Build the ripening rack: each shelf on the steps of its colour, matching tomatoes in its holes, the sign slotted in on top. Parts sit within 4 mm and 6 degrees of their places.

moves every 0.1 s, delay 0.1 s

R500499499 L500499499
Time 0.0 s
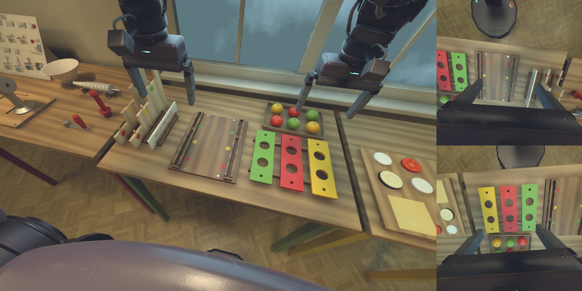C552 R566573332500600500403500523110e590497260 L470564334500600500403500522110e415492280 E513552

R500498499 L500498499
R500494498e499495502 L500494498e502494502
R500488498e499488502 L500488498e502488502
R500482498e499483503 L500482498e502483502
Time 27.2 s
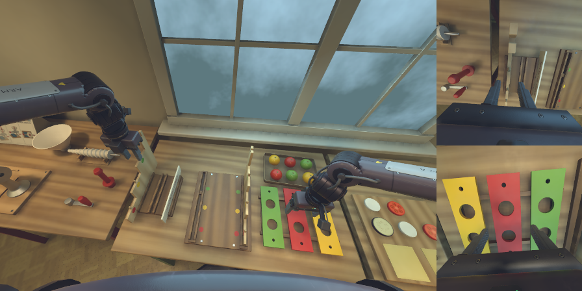C551 R577665304500600500401500511088e625556264 L421633344500600500599500486036e388536283 E500550

L497512498500498500500
L497516498
L498518498500499500500
L500519498e501514505
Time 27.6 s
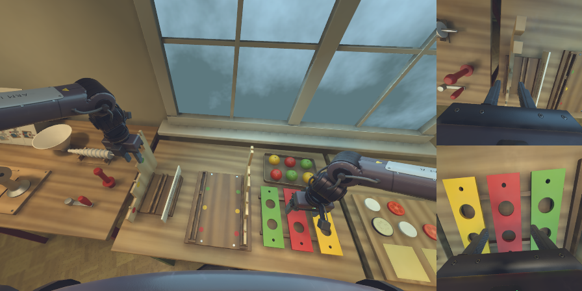C551 R577665304500600500401500511088e625556264 L420638344500600500599500488036e388538283 E500550

L501516499e500516504
L500513499e501509503
L500509499501500499465
hold
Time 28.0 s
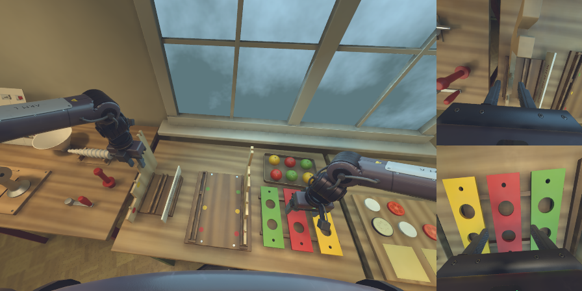C551 R577666304500600500401500511088e625556264 L420646344500600500599500489036e388544284 E500550

L500500499500500500500
hold
hold
hold
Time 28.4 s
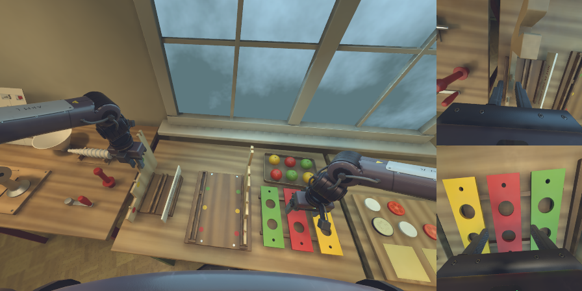C550 R577665304500600500401500511088e625556264 L420647344501600500599499489010e388544285 E500550

hold
hold
hold
L500491498
L500482498
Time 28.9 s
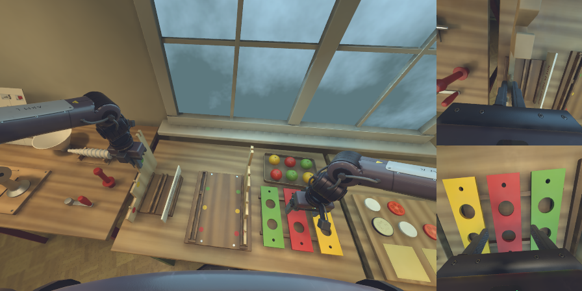C551 R577665304500600500401500511088e625556264 L420647344501600500599499489009e388544284 E500550

L504474498
L511470496
L526472492501500500500
L540477489
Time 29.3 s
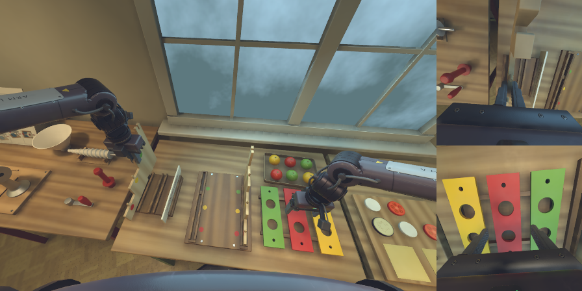C551 R577665304500600500401500511088e625556264 L424635343501600501599499489009e388540283 E500550

L547482487
L551485486501499500500e518491516
L551491486e521492518
L551496486501500500500e523497520
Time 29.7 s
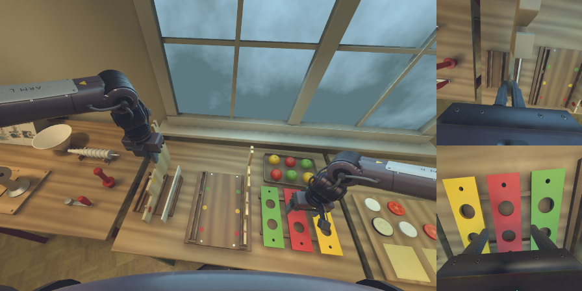C551 R577665304500600500401500511088e625556264 L448628337500600502600500490009e394536289 E500550

L551504485e526501522
L550510487501500499500e531504523
L548515487
L544516488501501500500
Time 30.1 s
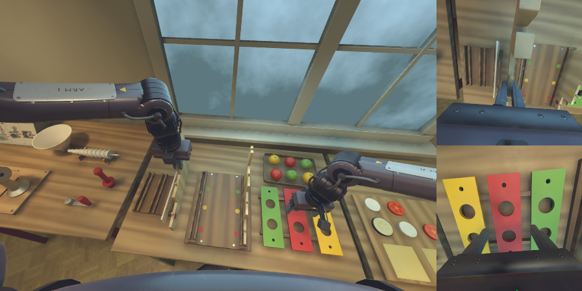C551 R577665304500600500401500511088e625556264 L467631332501600503600500490009e404536296 E500550

L532513491
L520508494
L508503496500500499500
hold
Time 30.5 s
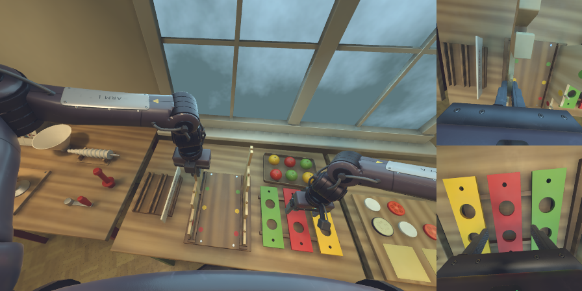C551 R577665304500600500401500511088e624556264 L480637328500600504599500489009e415540303 E500550

hold
hold
L499504499
L500510499
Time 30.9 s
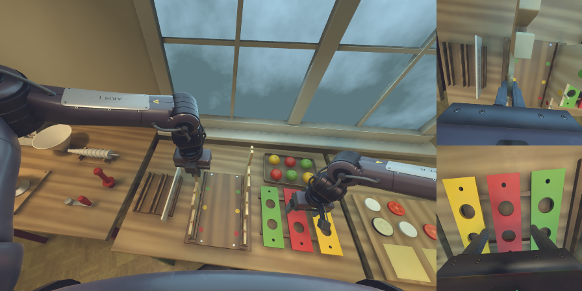C551 R577665304500600500401500511088e625556264 L481637328501600504599500489009e415540303 E500550

L499512499
L498511499
L498509498
L499507497
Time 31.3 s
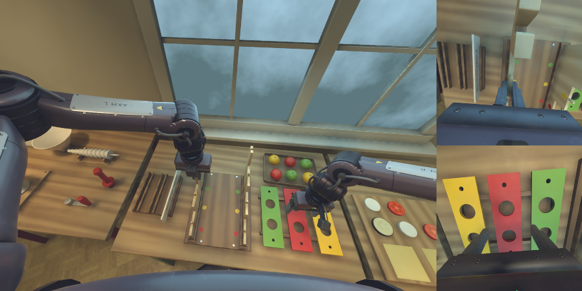C551 R577665304500600500401500511088e625556264 L480643328501600504599500489009e416543304 E500550

L499504496
L499503496499500500500
L499504498
L499505499498500500500
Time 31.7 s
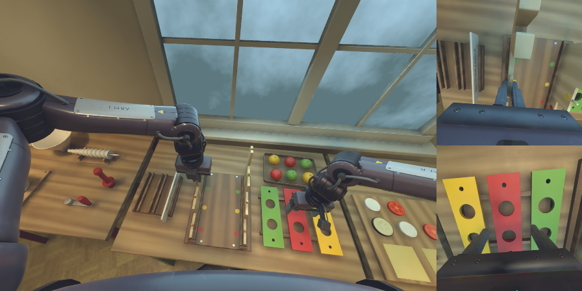C551 R577665304500600500401500511088e625556264 L480645328501600503599500489009e416545304 E500550

L499505500498500500500
L499505500498500500500
L499503499
hold
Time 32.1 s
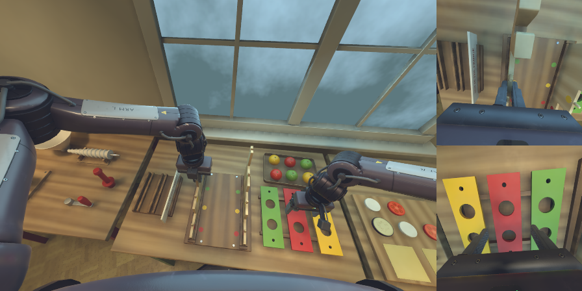C551 R577665304500600500401500511088e625556264 L480647328500600500599500489009e417546304 E500550

L499500497500500500500
hold
L498501497500500500527
L498500497
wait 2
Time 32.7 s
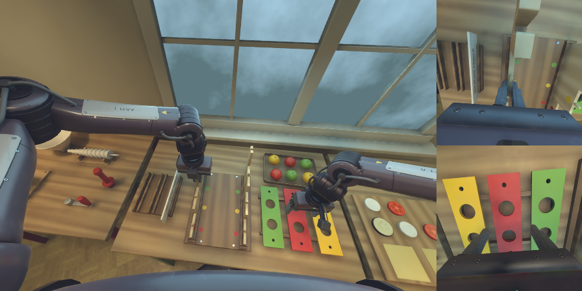C551 R577665304500600500401500511088e625556264 L480647328500600500599500489013e417546304 E500550

L499499499
hold
hold
hold
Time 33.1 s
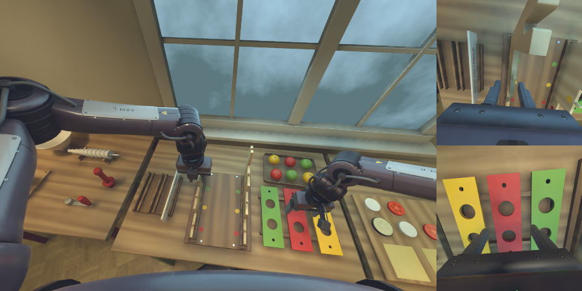C551 R577665304500600500401500511088e625556264 L480648328500600500599500489036e418546305 E500550

hold
R499500499 L499498499
R500504499 L499492499
R501509499 L499485499
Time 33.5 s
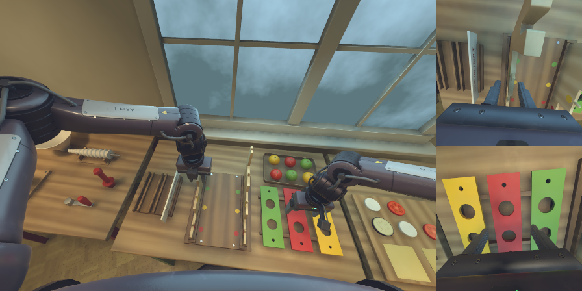C551 R577666304500600500401500511088e625556264 L480647328500600500599500489036e418546305 E500550

R502515499 L498478499e499487498
R502519499 L495474499e496483496
R501520499e497512505 L486482501
R500518498 L476496503
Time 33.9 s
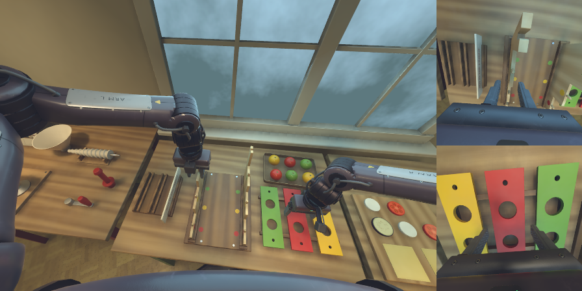C551 R578674304500600499401500511088e623558266 L479638329500600501599500489036e416541303 E500550

R499514499 L466510507500501500500
R498510499500500500460 L460520510
R498506499500500500460 L458524511500501500500
R500502499501500500460 L459525512
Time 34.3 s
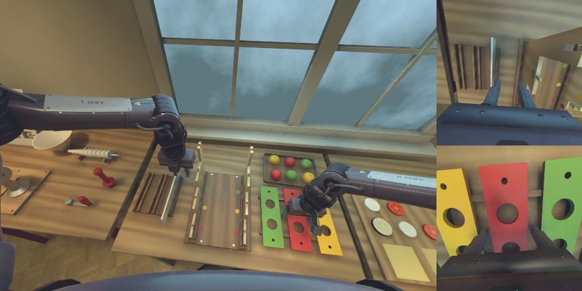C551 R578680304500600499401500511088e622562268 L464643333500600500599500488036e407542299 E500550

R500500499501500500460 L462524511500501500500
R500499499500500500490 L466522510
R500499499500500500490 L475516507
R500499500500500500490 L484510504
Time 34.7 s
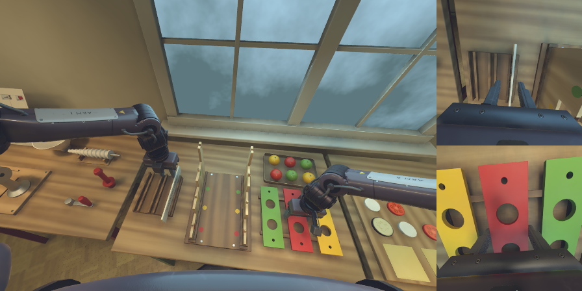C551 R578680304500600500401500511073e623562268 L447655338500600500599500487036e399548295 E500550

L493504501
R499499499 L498500500
L500499499
hold
